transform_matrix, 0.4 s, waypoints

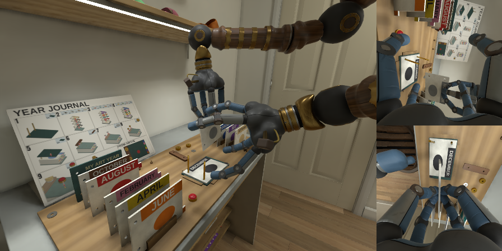R 573 -40 996, -15 -3 -99, 75 -66 -9, 5, tips 0 -12 178, 12 1 178, 1 12 178, -12 -1 178. L 474 99 982, 89 20 -42, 10 80 59, 178, tips 0 99 179, 98 0 179, 0 -99 179, -98 0 179. Base. Camera 249 504 1168, 59 -75 -30, -79 -61 -1
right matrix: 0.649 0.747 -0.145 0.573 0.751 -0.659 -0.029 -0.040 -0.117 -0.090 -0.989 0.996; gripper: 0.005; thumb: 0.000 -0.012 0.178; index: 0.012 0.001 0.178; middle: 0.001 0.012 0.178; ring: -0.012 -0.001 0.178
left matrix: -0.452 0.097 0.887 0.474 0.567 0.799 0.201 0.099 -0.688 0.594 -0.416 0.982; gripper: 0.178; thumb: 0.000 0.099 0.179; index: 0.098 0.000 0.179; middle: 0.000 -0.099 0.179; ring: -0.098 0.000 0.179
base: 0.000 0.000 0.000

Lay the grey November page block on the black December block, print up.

right matrix: 0.577 0.768 -0.276 0.579 0.792 -0.609 -0.040 0.028 -0.199 -0.196 -0.960 1.021; gripper: 0.000; thumb: 0.000 0.000 0.171; index: -0.007 -0.003 0.166; middle: -0.001 -0.006 0.166; ring: 0.006 0.001 0.167
left matrix: -0.308 0.103 0.946 0.500 0.668 0.731 0.138 0.029 -0.677 0.674 -0.294 0.987; index: 0.099 0.000 0.179
